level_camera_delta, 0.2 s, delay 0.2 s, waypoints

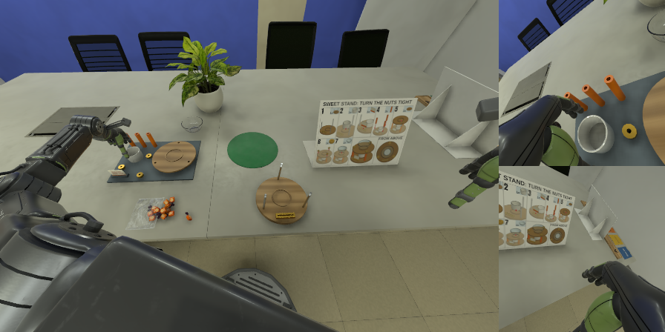R 439 289 185, -1 100 0, 77 1 64, 96, tips 15 -12 123, 21 106 124, 4 106 125, -13 107 122, -28 104 102. L -557 532 545, 0 100 -1, 41 -1 -91, 92, tips 15 7 124, 24 -100 125, 6 -100 125, -10 -40 66, -22 -39 60. Base. Head 20 50. Camera 624, 0 77 64, 100 0 0

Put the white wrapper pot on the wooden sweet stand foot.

R500500500500499500500 L496522512501501500491t500498500i500502500m500502500r500500500l500500500 E500498
